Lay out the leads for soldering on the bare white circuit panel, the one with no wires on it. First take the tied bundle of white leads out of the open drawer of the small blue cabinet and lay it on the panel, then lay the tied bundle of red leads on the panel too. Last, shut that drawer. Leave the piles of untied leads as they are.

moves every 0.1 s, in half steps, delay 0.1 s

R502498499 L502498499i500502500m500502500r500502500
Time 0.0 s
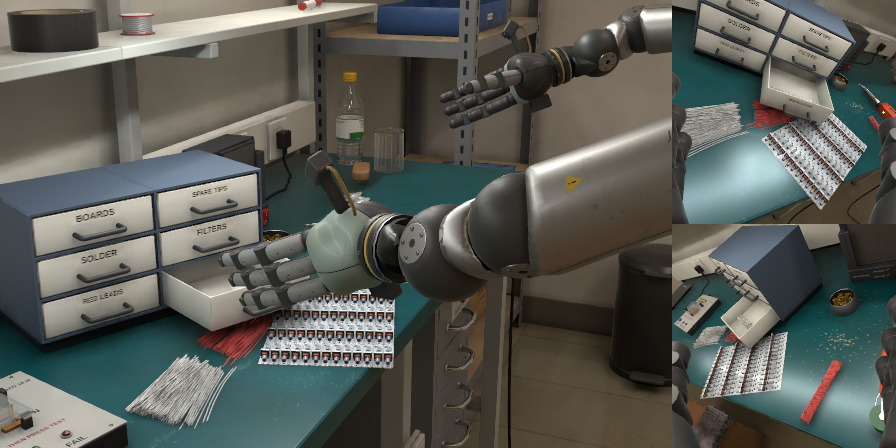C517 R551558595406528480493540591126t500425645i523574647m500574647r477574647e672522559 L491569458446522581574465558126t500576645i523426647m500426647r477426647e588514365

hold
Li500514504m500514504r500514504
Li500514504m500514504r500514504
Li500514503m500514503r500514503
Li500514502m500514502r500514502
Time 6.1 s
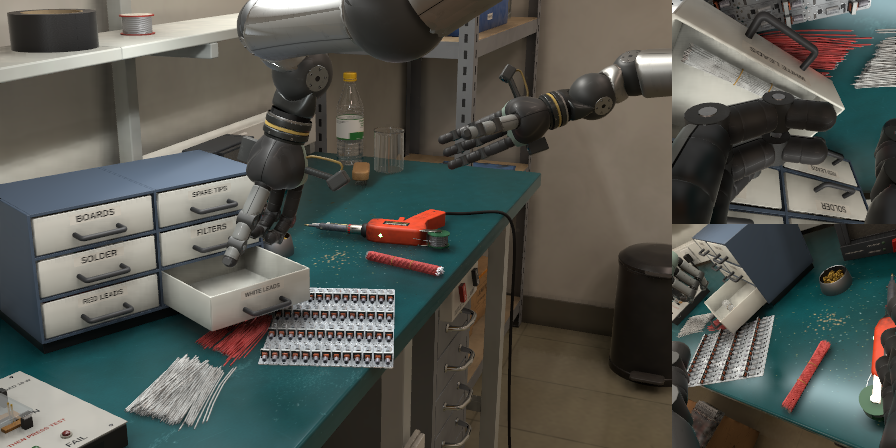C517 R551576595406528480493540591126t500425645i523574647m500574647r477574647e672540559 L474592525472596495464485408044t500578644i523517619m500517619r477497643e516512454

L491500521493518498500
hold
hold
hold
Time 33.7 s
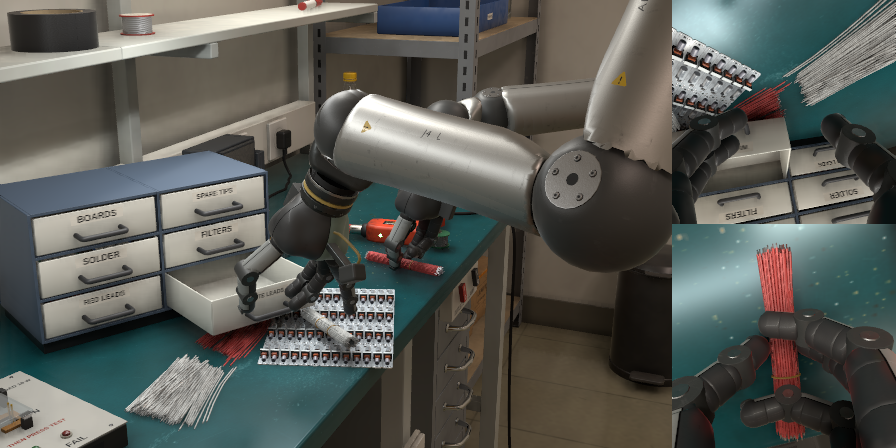C517 R527619580475595518559500581017t500481646i523495636m500516648r477480612e628549561 L482597485459588524420478443050t500535645i523404634m500467646r477461647e549542397

R502486499t500507497
R502468499t500508497
R495446487501504502500t500507496
R486432469500508500500e484512457
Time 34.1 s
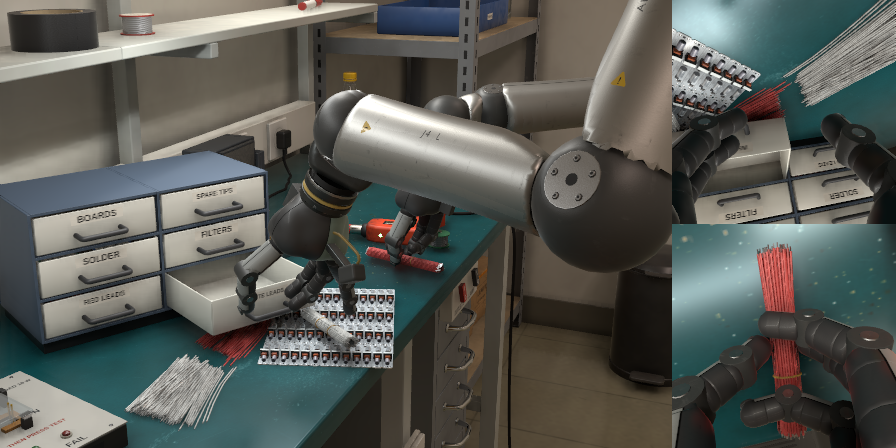C517 R527616580475595518559500581017t500482645i523495636m500517648r477480612e629550560 L482597485459588524420478443050t500535645i523404634m500467646r477461647e549542397

R474446443500510500500
R462472422500512500500
R457492414502516499500
R456498412500516500500
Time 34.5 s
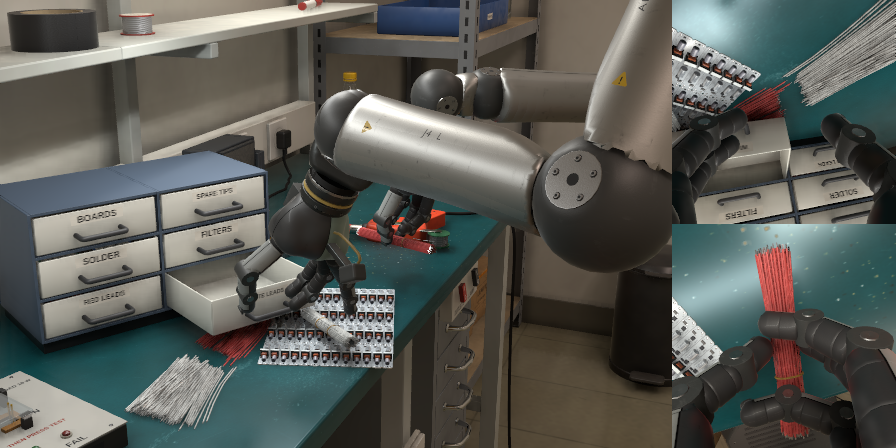C517 R520606567476595520566500575017t500483644i523495636m500518648r477480612e622551554 L482597485459588524420478443050t500535645i523404634m500467646r477461647e549542397

R458500411500514500500e448496488
R457498409500514500500
R461512421500514500500
R464530439501512502500
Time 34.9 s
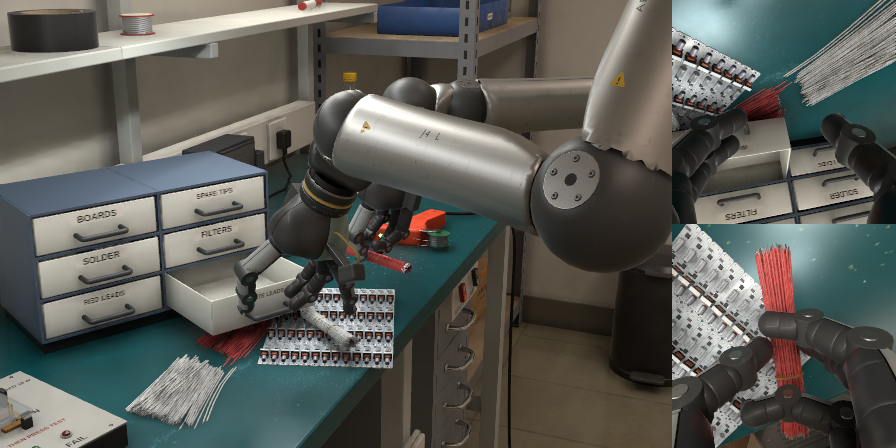C517 R511606548479595523574500567017t500484644i523495636m500518648r477480612e610550552 L482597485459588524420478443050t500535645i523404634m500467646r477461647e549542397

R476538464499508503500e464494473
R488536485498504501500e480500471
R499524498500502500500e492502484
hold
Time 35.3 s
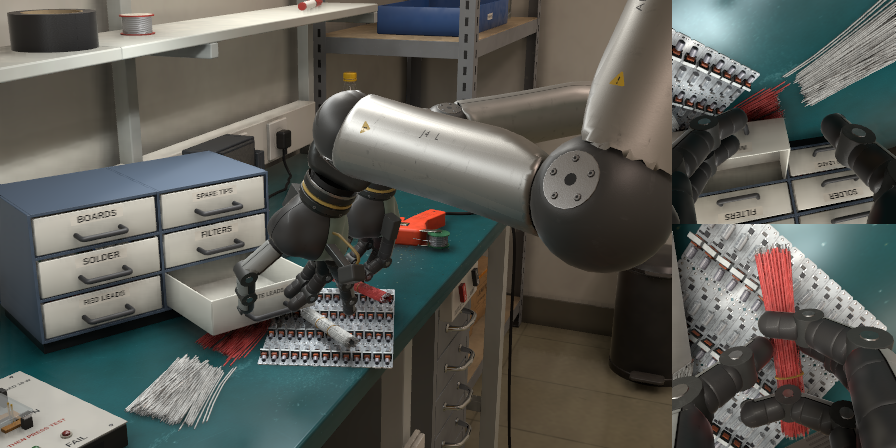C517 R506614541481595524577500563017t500484644i523495636m500518648r477480612e605549548 L482597485459588524420478443050t500535645i523404634m500467646r477461647e549542396

hold
hold
hold
R502500499
R502502499
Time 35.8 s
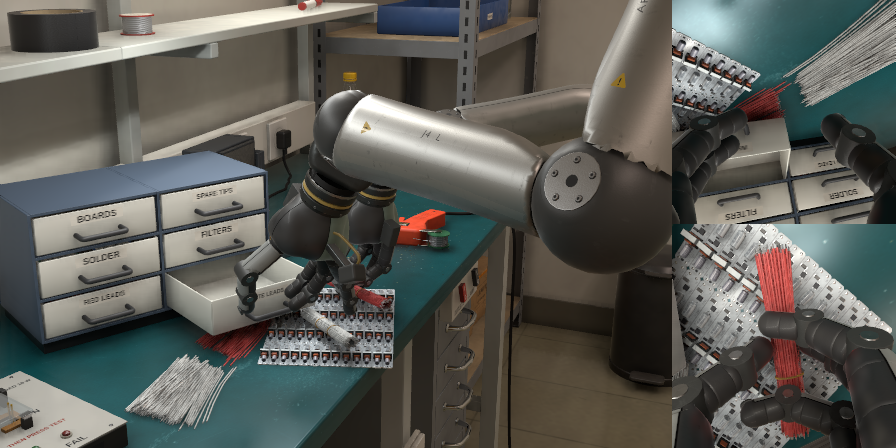C517 R506615541480595524578500563017t500484644i523495636m500518648r477480612e605549547 L482597485459588524420478443050t500535645i523404634m500467646r477461647e549542397

R500504500
R500506500
R500506500
R503498501
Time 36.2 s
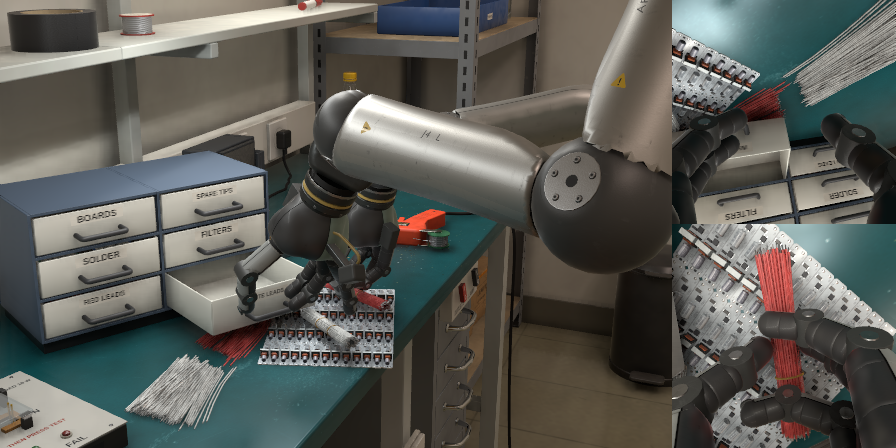C517 R506616541480595524578500563017t500484644i523495636m500518648r477480612e605549547 L482597485459588524420478443050t500535645i523404634m500467646r477461647e549542397

Rt500498502
Rt500497503
Rt500496504
R502498499t500499502
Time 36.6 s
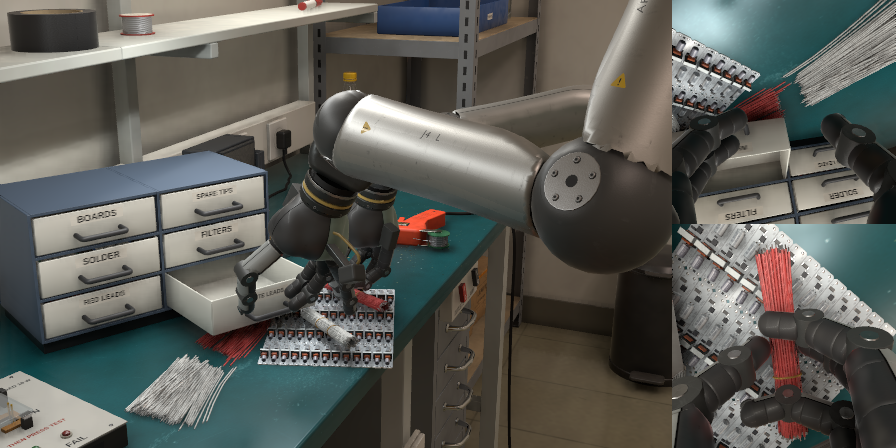C517 R506616541480595524578500563018t500480646i523495636m500515647r477480612e605549547 L482597485459588524420478443050t500535645i523404634m500467646r477461647e549542397

Rt500503500
Rt500503499m500499500
Rt500487499m500506499
Rt500489499
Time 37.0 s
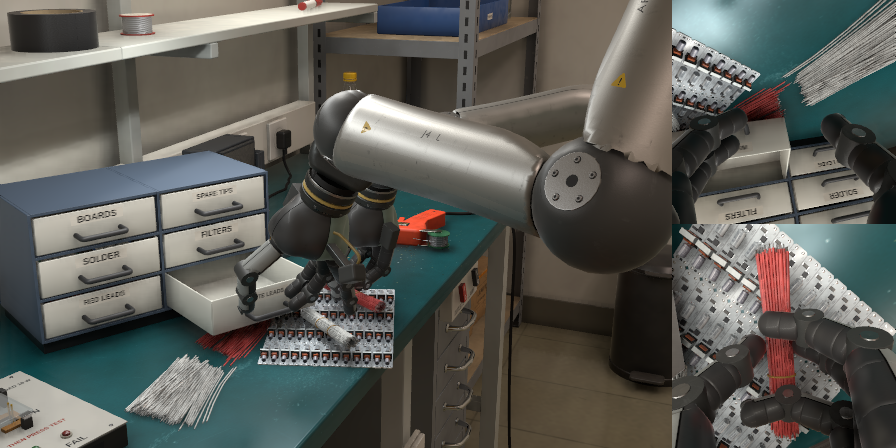C517 R506616541480595524578500563018t500478647i523495636m500514647r477480612e605549547 L482597485459588524420478443050t500535645i523404634m500467646r477461647e549542397

Rt500488499m500505499
Rt500490498m500508500
Rt500496499m500509501
Rt500500499m500509501
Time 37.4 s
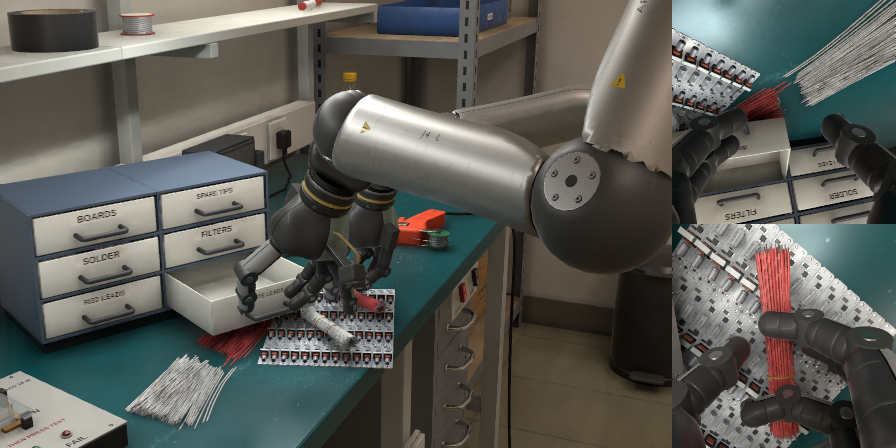C517 R506616541480595524578500563039t500465646i523495636m500522646r477480612e605549547 L482597485459588524420478443050t500535645i523404634m500467646r477461647e549542397

Rm500508500
Rt500503499m500505500
hold
hold
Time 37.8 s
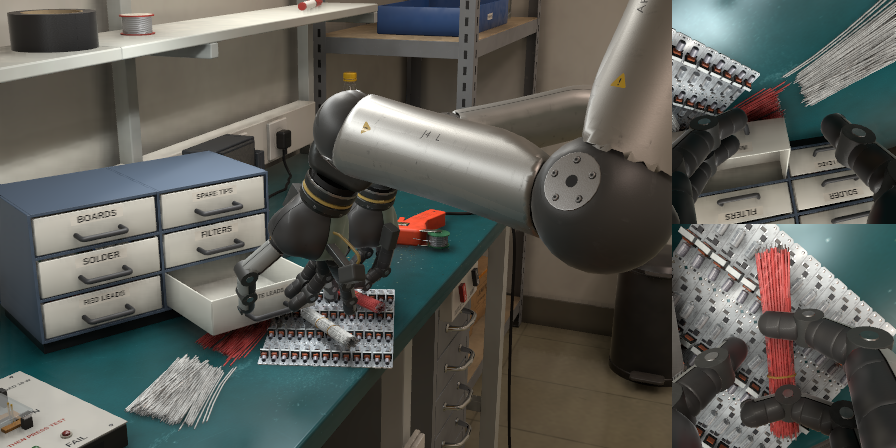C517 R506616541480595524578500563047t500466645i523495636m500530647r477480612e605549547 L482597485459588524420478443050t500535645i523404634m500467646r477461647e549542397

Lt500514500i500507505m500508501r500510500
Lt500516500i500512508m500509500r500505502
Lt500506502i500512508m500513497r500510500
Lt500502502i500513507m500513497r500510499
Lt500500502i500513506m500512496r500511498
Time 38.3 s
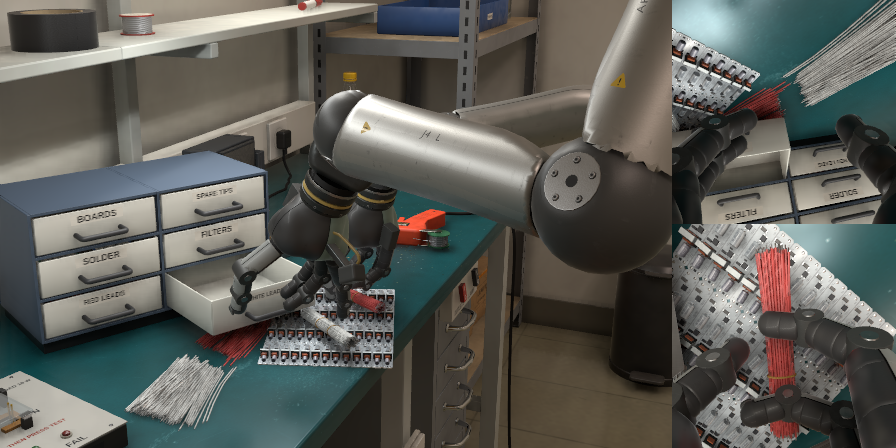C517 R506616541480595524578500563046t500467645i523495636m500531647r477480612e605549547 L482597485459588524420478443053t500546645i523413641m500476646r477467648e549542397

Lt500503502i500513506m500512496r500510499
Lt500504501i500513505m500512495r500509499
Lt500505501i500514505m500511495r500508500
Lt500506501i500514504m500511494r500508499
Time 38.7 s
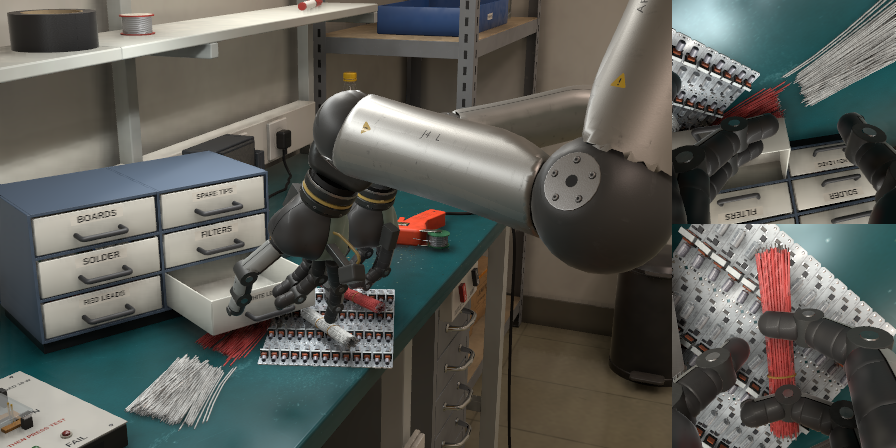C517 R506616541480595524578500563046t500467645i523495636m500531647r477480612e605549547 L482597485459588524420478443038t500548648i523430648m500493640r477481646e549542397

Lt500506501i500514504m500511494r500509499
Lt500506500i500514503m500510493r500509498
Lt500507500i500514502m500510493r500509498
Lt500507500i500514502m500509493r500507498
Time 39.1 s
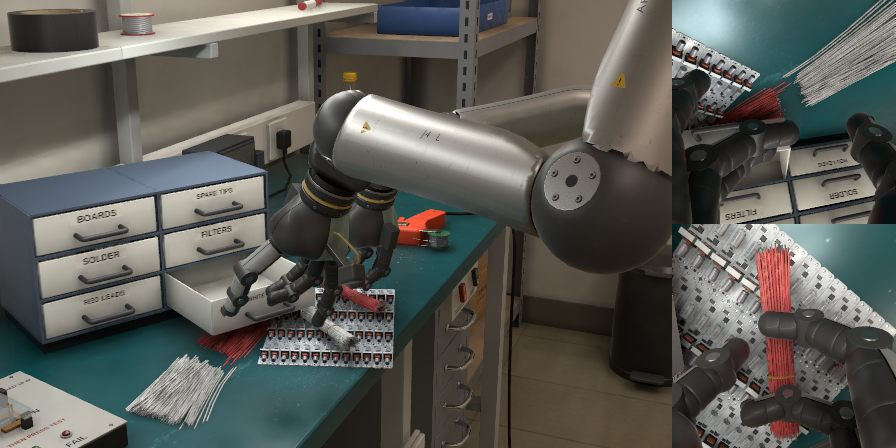C517 R506616541480595524578500563046t500467645i523495636m500531647r477480612e605549547 L482597485459588524420478443032t500555649i523447653m500505633r477491645e549542397

Lt500506500i500514501m500509493
L503498501t500507499i500514500m500507493
Lt500507499i500514500
Lt500507499i500514499m500502496
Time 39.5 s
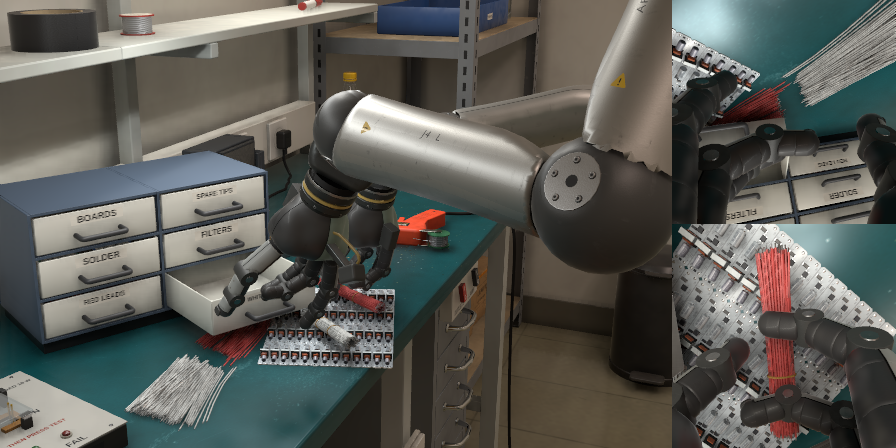C517 R506616541480595524578500563046t500467645i523495636m500531647r477480612e605549547 L482597485459588524420478443030t500562648i523462654m500514625r477497643e549542397

Lt500507499i500514499m500501496
Lt500507499i500514498
Lt500508498i500514497
R503488501 L505504509t500508497i500513497
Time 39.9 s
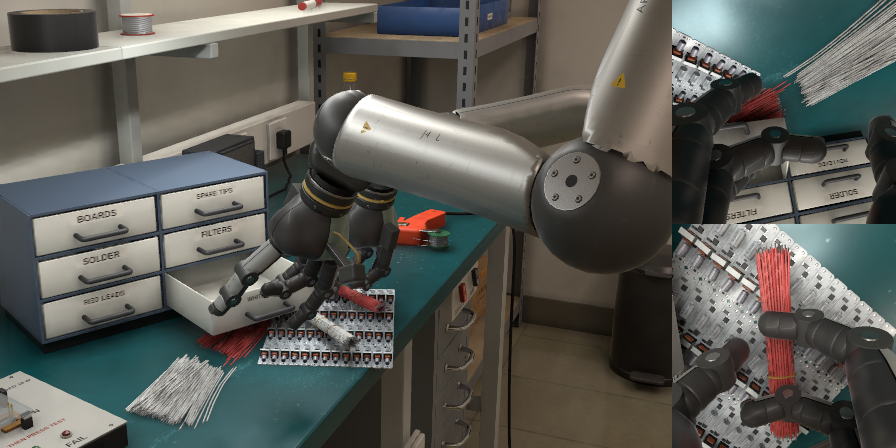C517 R506616541480595524578500563046t500467645i523495636m500531647r477480612e605549547 L482597485459588524420478443036t500571647i523479653m500517620r477497643e549542397

R503472501 L507512525t500504498i500513496
R506448504 L511524547t500501499i500513496
R512426508498496501500 L515536567i500510496
R528422524499490503500 L512540577t500501499i500507496
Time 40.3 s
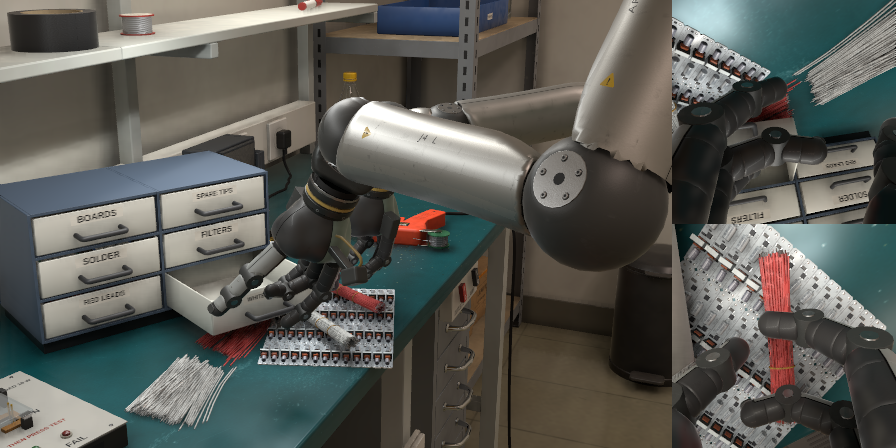C517 R506610541480595524577500563046t500467645i523495636m500531647r477480612e605549548 L483600490459588524420479443043t500577645i523495649m500517620r477497643e547543400

R553436540497482503500 L501536577t500502499
R571452552497478503500 L492528565i500503497
R577458556496474506500 L487516550i500503497
R577462556496474506500 L483508534i500503497
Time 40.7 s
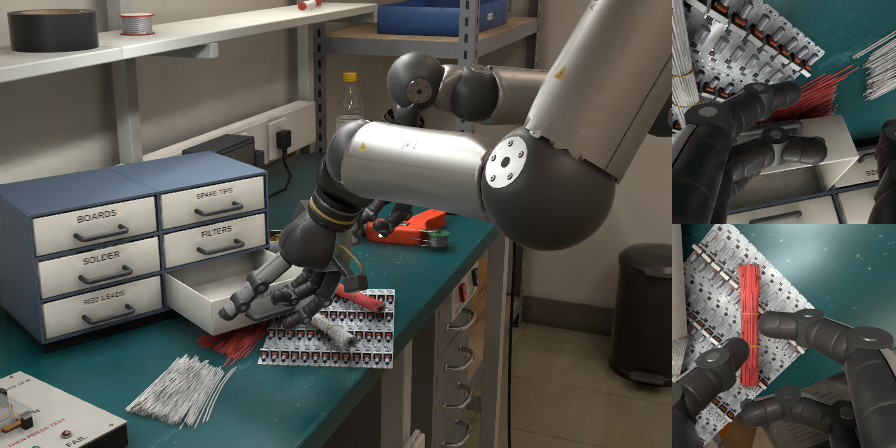C517 R517595550474595518568504573046t500467645i523495636m500531647r477480612e624553549 L483608508459588523420478443044t500578644i523502644m500517620r477497643e541543414

R574464553498474505500 L481502524i500503497
R562470545499478503500 L478500527503500503500i500503497
R544480532499486503500 L471500537509500507500i500503497r500501500
R529490519500492500500 L464502546514500508500i500503497
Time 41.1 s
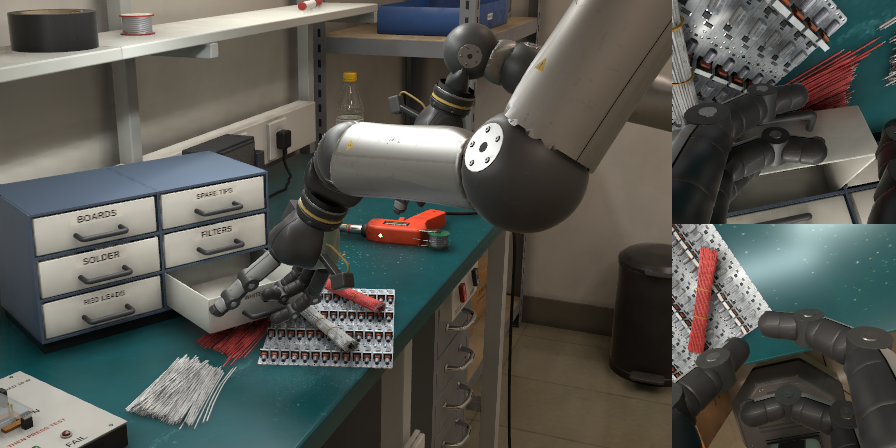C517 R531588561468594511554509584046t500467645i523495636m500531647r477480612e635555531 L478609515458587525421478443044t500579644i523506640m500517620r477497643e537541420

R512496508 L462502551516500509500i500503497r500502500
L463502555517500511500i500502497r500502499
L465502549516500509500i500502497
L470500539514500508500i500502497r500499499
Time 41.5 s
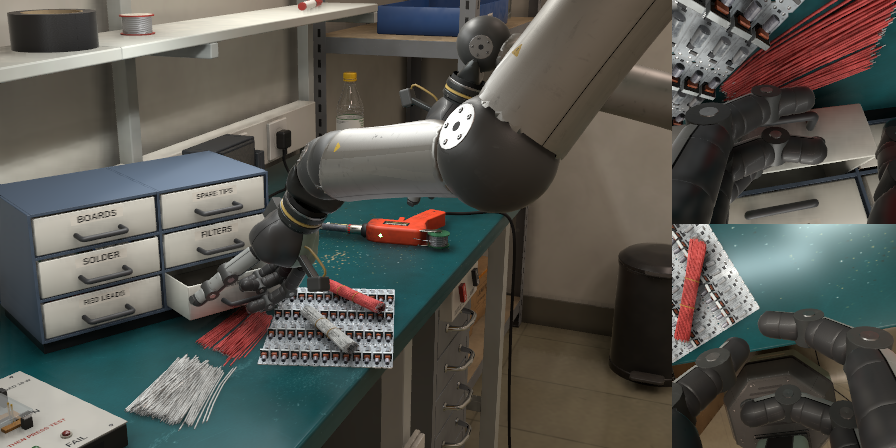C517 R534587563468594510552508585046t500467645i523495636m500531647r477480612e636555530 L470610526452581535422480441044t500579644i523509636m500517620r477499643e534539428

L480498527508500505500i500502497r500498500
L489498517i500502497r500496501
L492496514i500502496r500495502
L495498508r500495503
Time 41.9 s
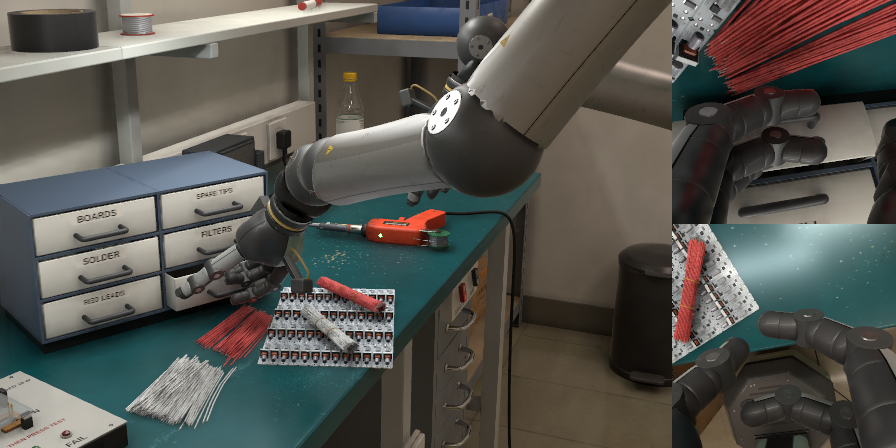C517 R534587563468594510552508585046t500467645i523495636m500531647r477480612e636555530 L465610532450578539423481440044t500579644i523511633m500517620r477498642e533538432

L498498505i500502497
Li500502496r500499502
L502498499r500503501
Li500501497r500506499
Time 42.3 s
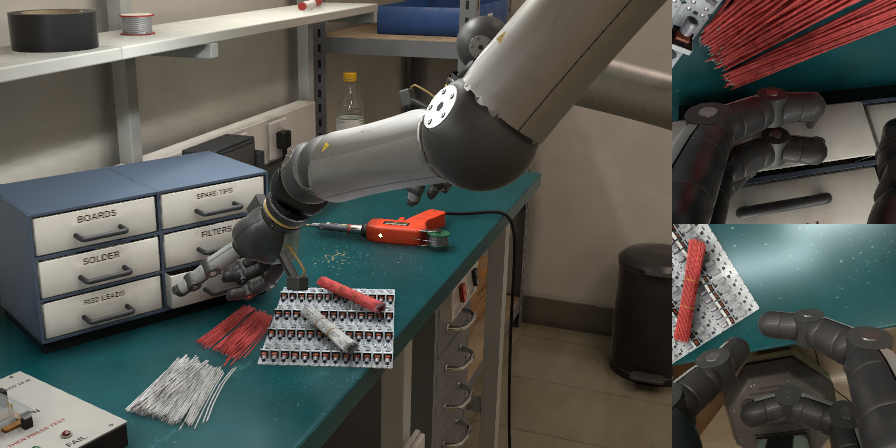C517 R534587563468594510552508585046t500467645i523495636m500531647r477480612e636555530 L464610533450578539423481440044t500579644i523514629m500517620r477494645e533537433

Li500501496r500508497
Li500501496r500503497
L501500497i500501496r500499499
Li500501496
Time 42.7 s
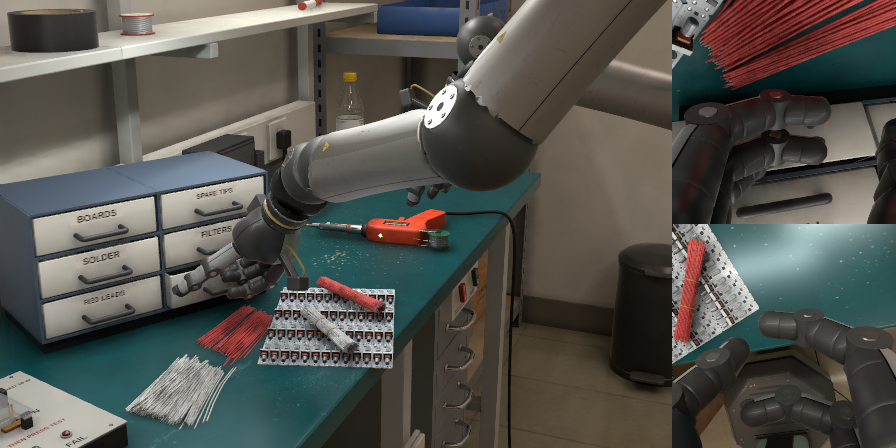C517 R534587563468594510552508585046t500467645i523495636m500531647r477480612e636555530 L464610533450578539423481440044t500579644i523516623m500517620r477501642e533537433

Li500501497r500497501
Li500501498
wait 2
L500498500
hold
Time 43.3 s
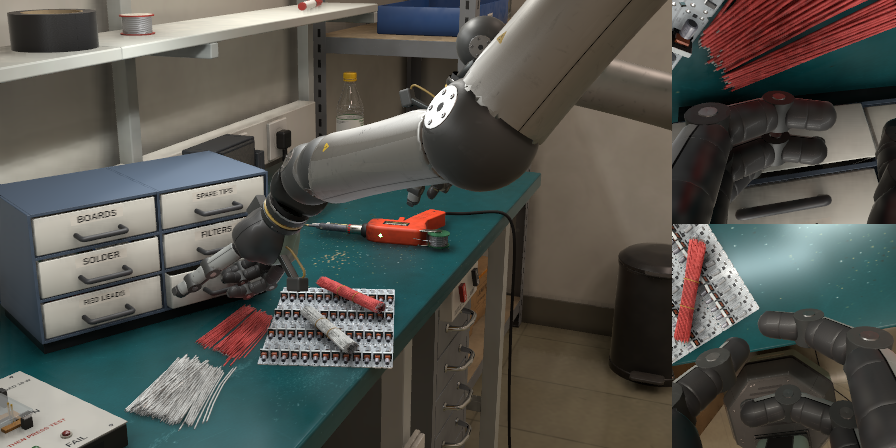C517 R534587563468594510552508585046t500467645i523495636m500531647r477480612e636555530 L464611533450578539423481440044t500579644i523517620m500517620r477498643e533537433

L499496503
L499496503
L499498503
L499498503
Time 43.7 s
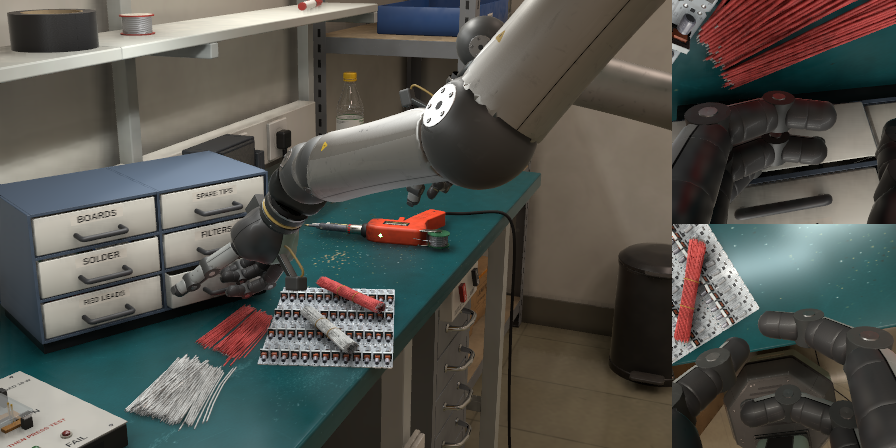C517 R534587563468594510552508585046t500467645i523495636m500531647r477480612e636555530 L464610533450578539423481440044t500579644i523517620m500517620r477498643e533537434

L499498503
L499498503
L497498503
L497498503r500499500
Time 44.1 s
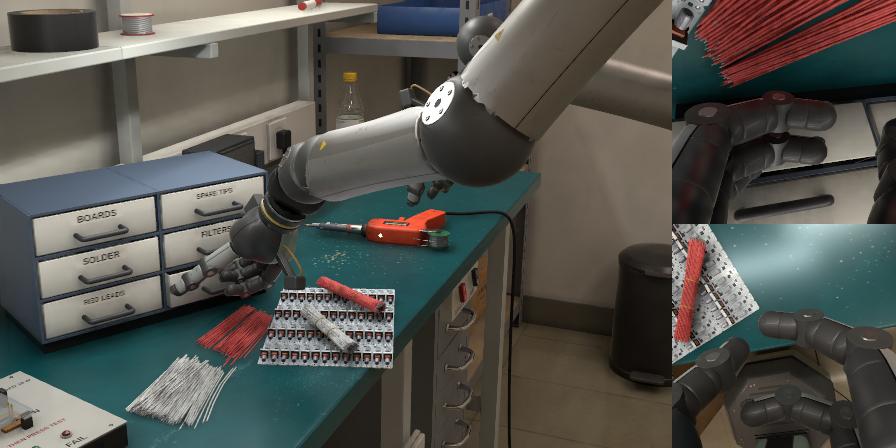C517 R534587563468594510552508585046t500467645i523495636m500531647r477480612e636555530 L463610534450578539423481440044t500579644i523517620m500517620r477498643e532537435

L499498503
L499498503
L500496504
hold
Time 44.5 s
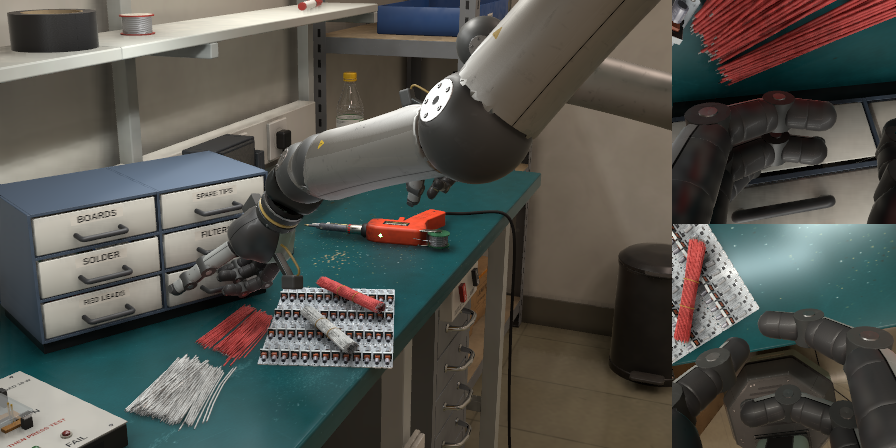C517 R534587563468594510552508585046t500467645i523495636m500531647r477480612e636555530 L463610535450578539423481440044t500579644i523517620m500517620r477497643e532537436

L499498503
L499500503r500500501
L499498503
L499498503r500500501
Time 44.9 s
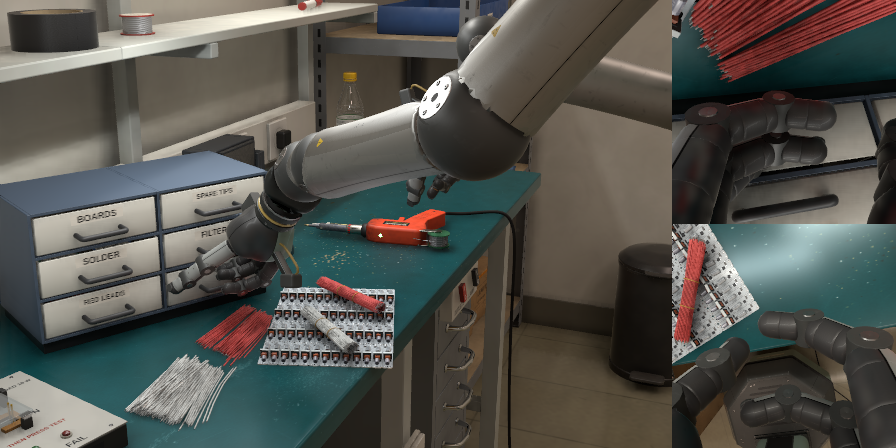C517 R534587563468594510552508585046t500467645i523495636m500531647r477480612e636555530 L462610536450578539423481440044t500579644i523517620m500517620r477498643e532536437

L497498503
L502498499
L501498497r500498502
Lr500497502
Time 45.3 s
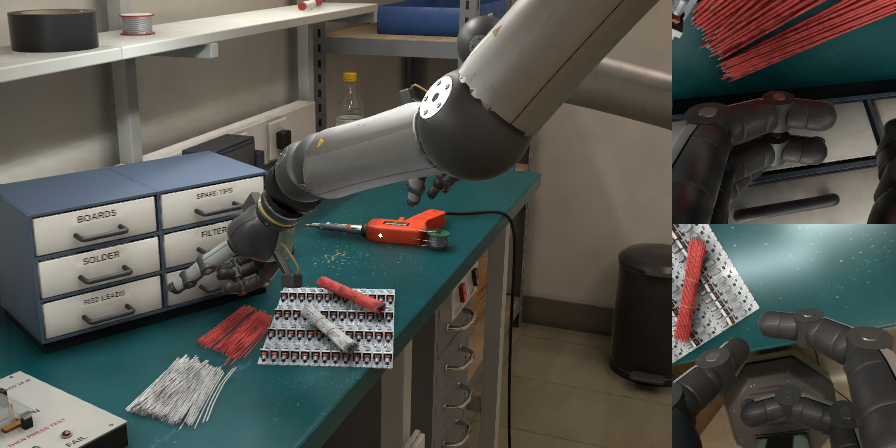C517 R534587563468594510552508585046t500467645i523495636m500531647r477480612e636555530 L462610536450578539423481440044t500579644i523517620m500517620r477498643e532536437

hold
Lr500496501
L500498500r500496500
Rt500504500i500522509m500497500r500520522 L502496499t500492502i500480516m500480516r500471503
Rt500501500i500531511m500501500r500542532 L509486490t500476502i500436527m500437527r500446501
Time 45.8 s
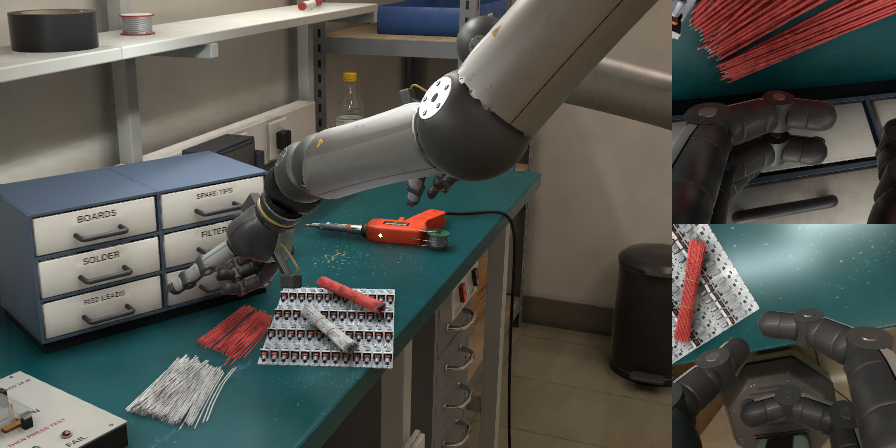C517 R534587563468594510552508585046t500467645i523495636m500531647r477481613e636555530 L462610535450578539423481440044t500578644i523517620m500516620r477496643e532536437

Rt500496500i500534509m500504500r500549529 L519476476t500479501i500440524m500445524r500444500
Rt500492500i500521504m500508500r500534514 L527462460499500498500t500491498i500456510m500449510r500462497
Rt500489500i500520500m500511500r500528505 L533448445497500497500i500471500m500470501r500484499
Rt500488500i500517500m500512500r500520502 L529442436493498492500t500506499i500479499m500478499r500494501
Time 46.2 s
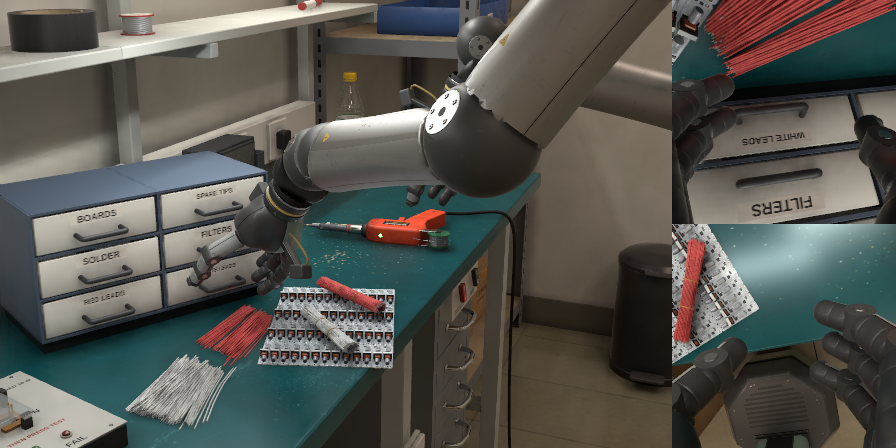C517 R534587563468594510552508585057t500462645i523532647m500537647r477531646e636555530 L467603528451579538422481440092t500560645i523453647m500450647r477438645e533538425

Rt500487500i500516500m500512500r500518501 L522438429489498487500t500508500i500481499m500484499r500495502
Rt500487500i500514500m500512500r500514500 L516438430487498483500t500509500i500485499m500486499r500494501
Rt500487500i500513500m500512500r500512500 L512438429484498480500t500511500i500488500m500492501r500492501
Rt500487500i500512500m500511500r500512500 L511440432484498480500t500506501i500494501m500491500
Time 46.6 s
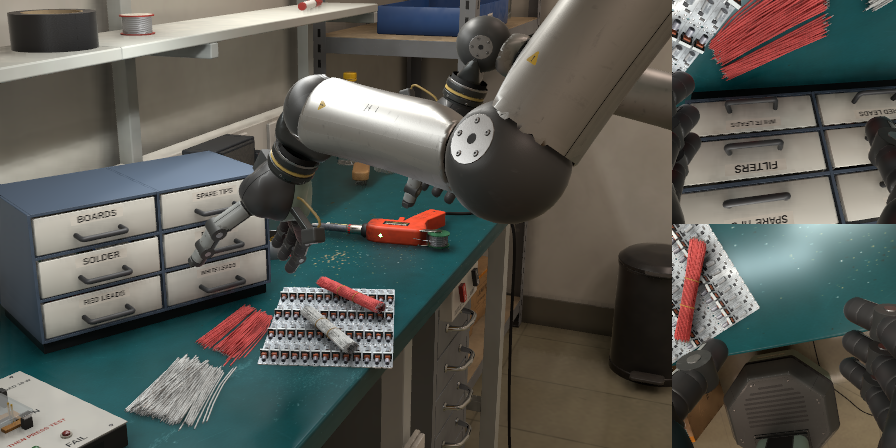C517 R534587563468594510552508585082t500450645i523549647m500549647r477549647e636555530 L471591514458585532422484440117t500568645i523433647m500433647r477432646e536540419

Rt500488500i500512500m500511500r500512500 L508442437485498482500i500495500r500496500
Rt500488500i500511500m500511500r500512500 L507458450487498488500t500503500i500498500e544518599
Rt500488500i500511500m500511500r500511500 L506470466490498491500e547512602
Rt500488500i500511500m500511500r500508500 L508488482e530504568
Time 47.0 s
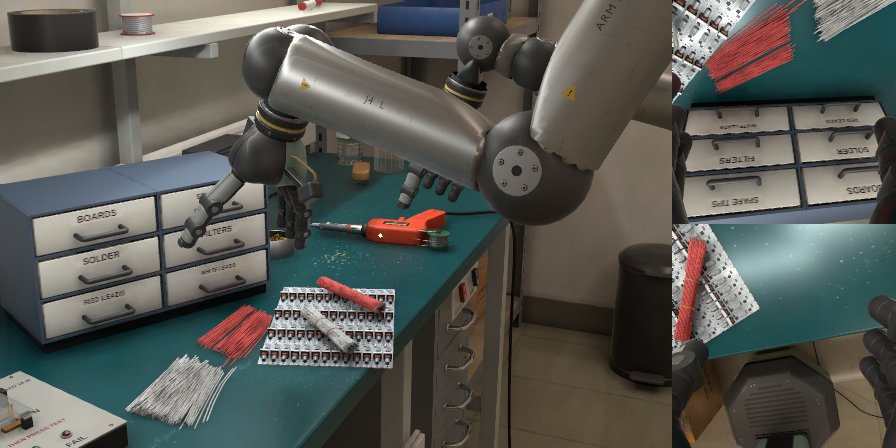C517 R533587563468594510552508585110t500436645i523564647m500563647r477564647e636555530 L472581501467592523421487441126t500574646i523426647m500426647r477426647e544545432

Rt500490500r500507500 L505496496497500497500e509498529
Ri500504500m500505500r500505500
L502498499
hold
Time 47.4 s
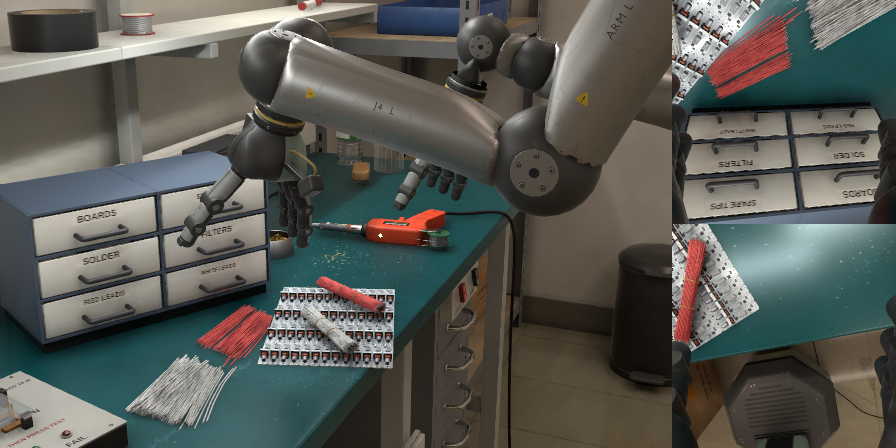C517 R533587563468594510552508585126t500425645i523574647m500574647r477574647e636555530 L473580500469593521420487441126t500576645i523426647m500426647r477426647e549545440

hold
hold
hold
hold
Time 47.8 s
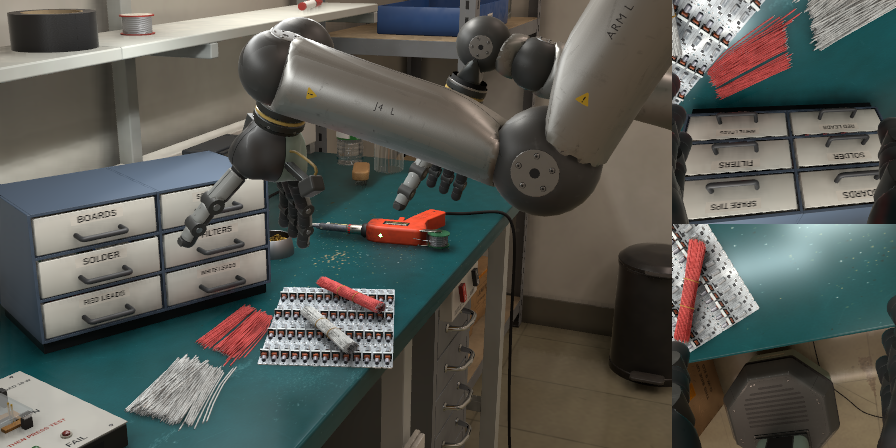C517 R534587563468594510552508585126t500424645i523574647m500574647r477574647e636555530 L473580500469593521420487441126t500576645i523426647m500426647r477426647e549545441

hold
hold
hold
hold
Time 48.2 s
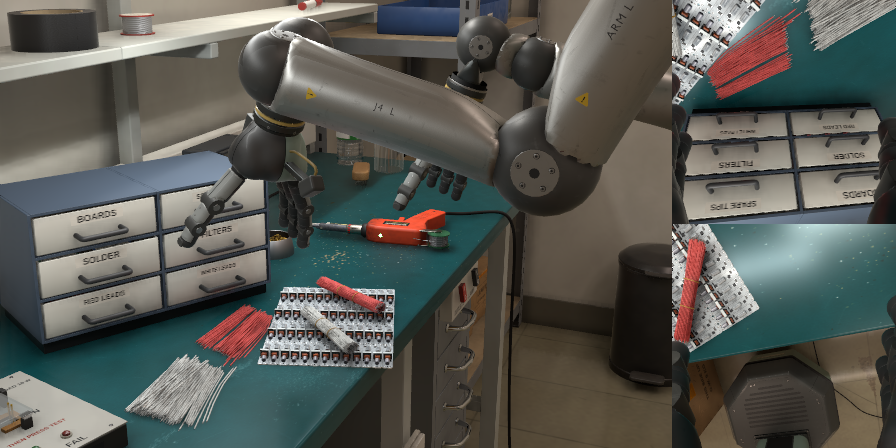C517 R534587563468594510552508585126t500424645i523574647m500574647r477574647e636555530 L473580500469593521420487441126t500576645i523426647m500426647r477426647e549545441

done
